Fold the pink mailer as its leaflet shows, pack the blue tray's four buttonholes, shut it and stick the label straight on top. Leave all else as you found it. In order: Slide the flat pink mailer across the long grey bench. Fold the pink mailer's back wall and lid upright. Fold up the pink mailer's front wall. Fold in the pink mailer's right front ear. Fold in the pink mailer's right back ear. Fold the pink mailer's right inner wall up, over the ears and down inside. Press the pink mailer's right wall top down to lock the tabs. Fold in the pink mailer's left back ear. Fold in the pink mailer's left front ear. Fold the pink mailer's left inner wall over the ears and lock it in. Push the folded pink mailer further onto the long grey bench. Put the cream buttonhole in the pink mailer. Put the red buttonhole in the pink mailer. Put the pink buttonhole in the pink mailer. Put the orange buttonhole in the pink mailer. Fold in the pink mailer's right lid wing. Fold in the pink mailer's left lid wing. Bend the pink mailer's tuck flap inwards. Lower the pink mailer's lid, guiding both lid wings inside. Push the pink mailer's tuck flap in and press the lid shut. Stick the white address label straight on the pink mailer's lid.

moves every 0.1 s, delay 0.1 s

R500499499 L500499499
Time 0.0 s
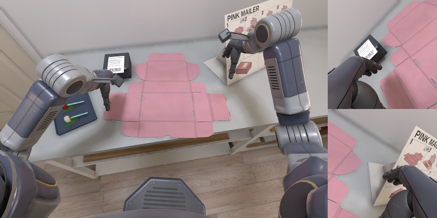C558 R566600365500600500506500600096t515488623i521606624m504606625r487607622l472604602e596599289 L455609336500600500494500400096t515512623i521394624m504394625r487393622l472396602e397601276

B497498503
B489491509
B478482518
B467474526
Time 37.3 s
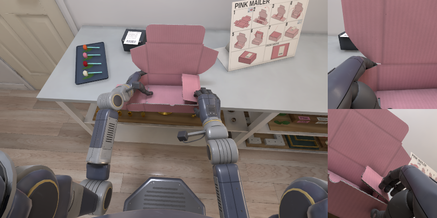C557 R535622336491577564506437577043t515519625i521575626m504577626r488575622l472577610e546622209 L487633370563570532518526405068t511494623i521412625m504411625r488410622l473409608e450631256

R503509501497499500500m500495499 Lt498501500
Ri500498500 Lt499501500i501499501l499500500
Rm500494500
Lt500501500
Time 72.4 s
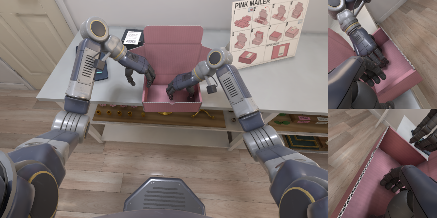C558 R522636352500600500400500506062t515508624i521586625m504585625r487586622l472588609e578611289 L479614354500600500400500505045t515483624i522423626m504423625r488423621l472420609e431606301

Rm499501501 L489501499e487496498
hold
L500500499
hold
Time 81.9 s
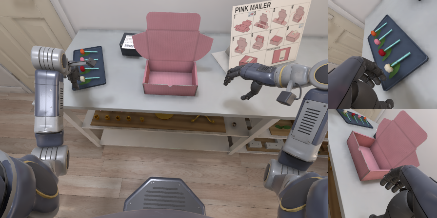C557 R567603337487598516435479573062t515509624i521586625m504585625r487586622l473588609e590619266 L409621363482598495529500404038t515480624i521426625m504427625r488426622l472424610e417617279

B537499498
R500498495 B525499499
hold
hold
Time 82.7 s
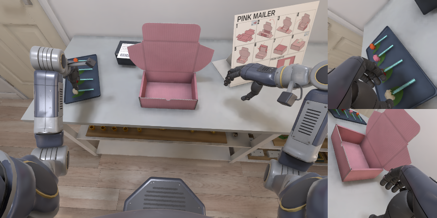C557 R567603337487598516435479573062t515509624i521586625m504585625r487586622l473588609e591619266 L409621362482598495529500404038t515480624i521426625m504427625r488426622l472424610e418617279

R500499499
hold
hold
hold
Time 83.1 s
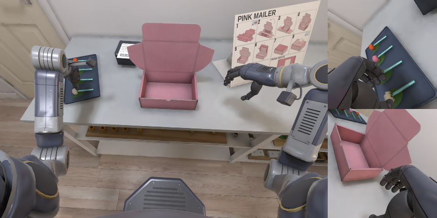C558 R567603337487598515435480573062t515509624i521586625m504585625r487586622l473588609e590619265 L409621362482598494529500404038t515480624i521426625m504427625r488426622l472424610e417617278

L501509501t500495500i500504500m500503500r500504500l500503500
L502519502m500504500r500505500l500504500
L502524502500499500500t500495500i500504500m500504500r500505500l500504500
L501524502t500496500i500504500m500504500r500505500l500505500
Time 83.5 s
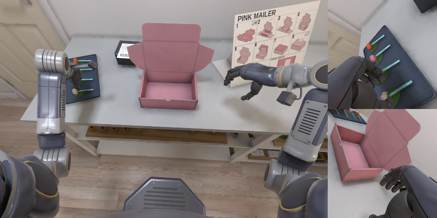C558 R567604337487598515435480573062t515509624i521586625m504585625r487586622l473588609e590619265 L410626363482598494529500404032t515476624i521429625m504429625r488430622l472427610e419618276

L501521501t500496500i500504500m500504500r500505500l500505500
L500516500t500496500i500504500m500504500r500505500l500505500
L500509499t500496500i500504500m500504500r500505500l500506500
L500502499t500496500i500504500m500504500r500505500l500506500
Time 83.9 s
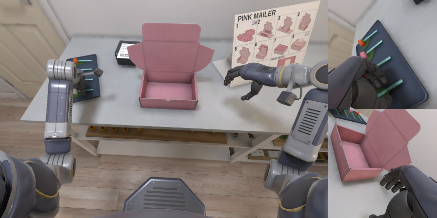C558 R567603337487598515435480573062t515509624i521586625m504585625r487586622l473588609e590619265 L410635364482598494530500405022t515471624i521434625m504434625r488436622l472433610e422621273

Lt500496500i500504500m500504500r500505500l500506500
Lt500496500i500505500m500504500r500505500l500506500
Lt500496500i500505500m500504500r500505500l500506500
Lt500496500i500505500m500504500r500505500l500506500
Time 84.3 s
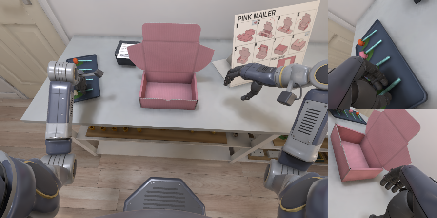C558 R567604337487598515435479573062t515509624i521586625m504585625r487586622l473588609e590619265 L410635364482598495530500405013t515467624i521438625m504439625r488442622l472440610e422621273

Lt500496500i500506500m500504500r500505500l500505500
L500499499i500506500m500505500r500504500
L500487499t500500499i500501499m500505500r500501500
L500473499t500500499m500505500
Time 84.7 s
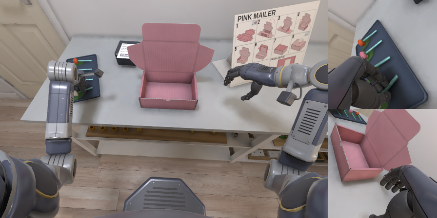C558 R567604337487598515435479573062t515509624i521586625m504585625r487586622l473588609e590619265 L410635364482598494530500405006t515464625i521442626m504445625r488447622l472447610e422621273

L500467499t500493499i500505499m500499500r500502499l500502500
L500471499t500489497i500508498m500499499
L501482499t501485496i500509498m500501498
Lr500502499
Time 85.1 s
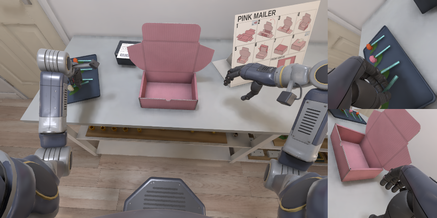C558 R567603337487598515435480573062t515509624i521586625m504585625r487586622l473588609e590619265 L410623364482598494530500405004t515464625i521444626m504446625r487448622l472449610e419617278

hold
Lt500488496i499509497r501503499
L501499499500501500500
L506497498500505499500e496499499
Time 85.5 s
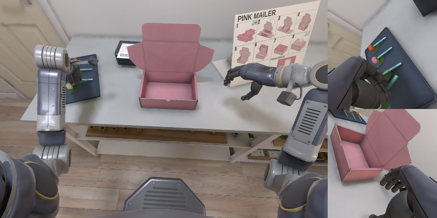C558 R567603337487598515435480573062t515509624i521586625m504585625r487586622l473588609e590619265 L410622364482598494530500405003t516463625i522443626m504447624r487448622l472449610e419617279

L512495497500510498500
L517493495500514497500
L521492495500517496500
L522492495500518495500
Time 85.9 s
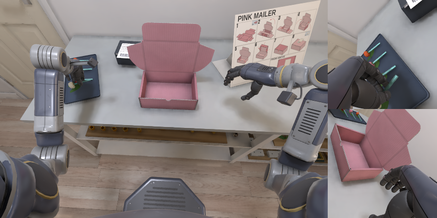C558 R567603337487598515435480573062t515509624i521586625m504585625r487586622l473588609e591619265 L415620363484599496517499401003t516463625i521444626m504447624r488448622l472449610e418616278

L521492495500518495500
L521492495500518496500
L521492495499518496500
L522492495499518496500
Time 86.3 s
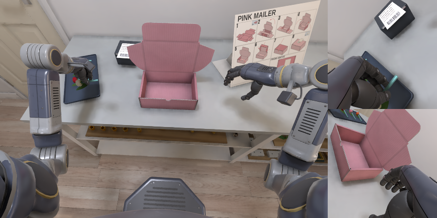C558 R567603337487598515435480573062t515509624i521586625m504585625r487586622l473588609e591619265 L424617361490599500490499401003t516463625i521444626m504447624r488448622l472449610e417616279

L522492495500517495500
L521492495500517495500
L521492495500518496500
L522492496500518496500
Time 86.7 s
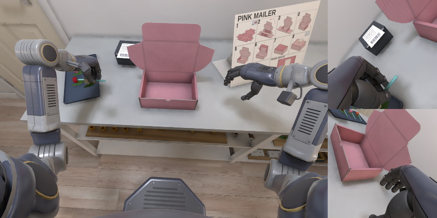C558 R567603337487598515435480573062t515509624i521586625m504585625r487586622l473588609e591619265 L434614359496600501464500407003t516463625i521444626m504447624r488448622l472449610e417615280

L522492496499517496500
L521492495499517496500e496492508
L522492495500518496500
L524494496501518497500
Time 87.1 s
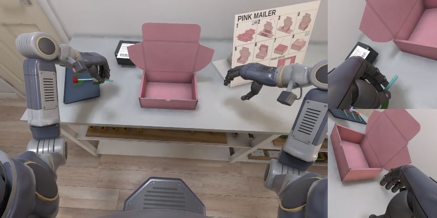C558 R567603337487598515435480573062t515509624i521586625m504585625r487586622l473588609e590619265 L444610358502600501440502420003t516463625i521444626m504447624r488448622l472449610e416612284

L527496497501518499500
L530497498502518502500
L532499498503517504500
L533500498503517505500
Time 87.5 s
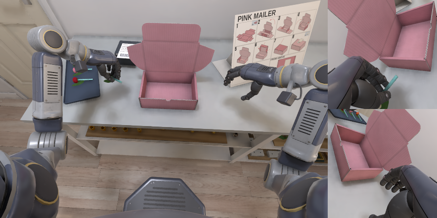C558 R567604337487598515435480573062t515509624i521586625m504585625r487586622l473588609e590619265 L456609357503600501420503440003t516463625i521444626m504447624r488448622l472449610e417610289

L533500499504517505500
L533501499504517506500
L533501498504516506500
L533500498504516505500
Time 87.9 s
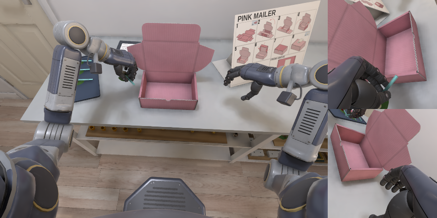C558 R567604337487598515435480573062t515509624i521586625m504585625r487586622l473588609e590619265 L470609357496600507407499462003t516463625i521444626m504447624r488448622l472449610e421607295

L533500498504517505500
L533501498503517506500
L531503499503516505500
L527514501503514504500e510494509
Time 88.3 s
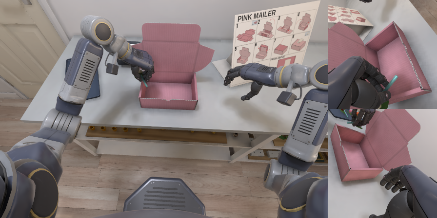C558 R567604337487598515435480573062t515509624i521586625m504585625r487586622l473588609e590619265 L484609356490598514401491486003t516463625i521444626m504447624r488448622l472449610e426603302

L521526502503511503500
L512535504502507502500
L504539505
L500534503
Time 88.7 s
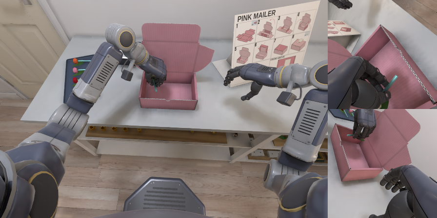C558 R567604337487598515435479573062t515509624i521586625m504585625r487586622l473588609e590619265 L494620358487597519401486503003t516463625i521444626m504447624r488448622l472449610e430603303

L498527502
L499520500
L499515500
L500508499
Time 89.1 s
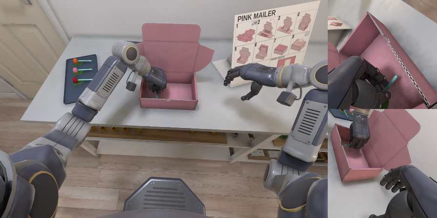C558 R567604337487598515435479573062t515509624i521586625m504585625r487586622l473588609e590619265 L494633359487597519401486503003t516463625i521444626m504447624r488448622l472449610e431608299

hold
hold
L499499499
hold
hold
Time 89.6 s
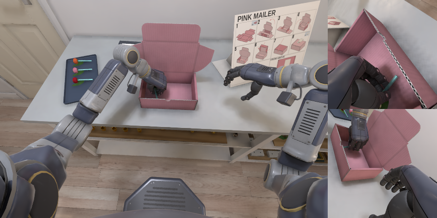C558 R567604337486598515435479573062t515509624i521586625m504585625r487586622l473588609e590619265 L494635359487597520401486503003t516463625i521444626m504447624r488448622l472449610e431609298

hold
L499499499
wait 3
Lt500494499i499505499m500501500r500502499
L499498499t500501500i500501500m500501500r500501500
L499496499t500501500i500498500m500498500r500498500l500498500
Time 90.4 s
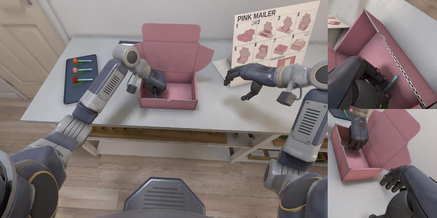C558 R567604337486598515435479573062t515509624i521586625m504585625r487586622l473588609e590619265 L494635359487597520401486503004t516464625i521443627m504447624r488448622l472449610e431609298

L500493499t500502500i500497500m500496500r500496500l500497500
L500481497t500503499i500496499m500495500r500495500l500495500
L500467496t500507499i500492499m500492500r500489500l500488500
L499456494t500514499i500486499m500486500r500486500l500481500
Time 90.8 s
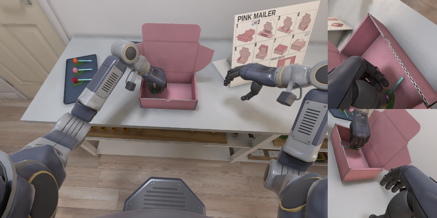C558 R567604337486598515435479573062t515509624i521586625m504585625r487586622l473588609e590619265 L494629359487597520401486503011t516467625i521440626m504443624r488444622l473445610e431608299

L496451493500498500500m500486501l500483500e496479517
L487460494498493498500m500490501r500490500l500489499e491486509
L475474497497488496500e487496498
L468488499496484494500
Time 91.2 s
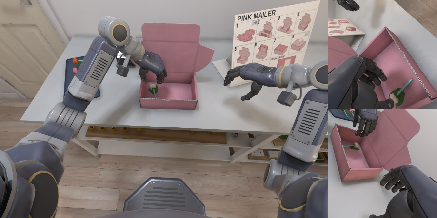C558 R567604337486598515435479573062t515509624i521586625m504585625r487586622l473588609e590619265 L490611356488598518401488496037t516479624i521427625m504428625r488428622l473426609e428601305

L466497499496483494500l500499500
L466501500496483494500
L466501500496483494500
L465501500496482495500
